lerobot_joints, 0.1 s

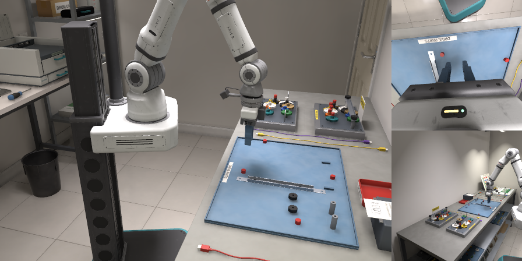R joints 31 22 128 1 30 -13, 401 -207 104, 0 1 -100, 33 94 1, 28. Torso joints 552. Base. Camera 174 -1234 615, 5 91 -42, 100 -5 0
{"j1.pos": 31.5, "j2.pos": 21.8, "j3.pos": 128.2, "j4.pos": 0.6, "j5.pos": 30.4, "j6.pos": -12.6, "grip.pos": 25, "t1.pos": 551.7, "forward.pos": 0.0, "left.pos": 0.0, "turn_left.pos": 0.0}

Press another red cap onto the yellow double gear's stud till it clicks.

{"j1.pos": 36.8, "j2.pos": 25.1, "j3.pos": 127.4, "j4.pos": -0.4, "j5.pos": 27.9, "j6.pos": -17.1, "grip.pos": 25, "t1.pos": 551.7, "forward.pos": 0.0, "left.pos": 0.0, "turn_left.pos": 0.0}
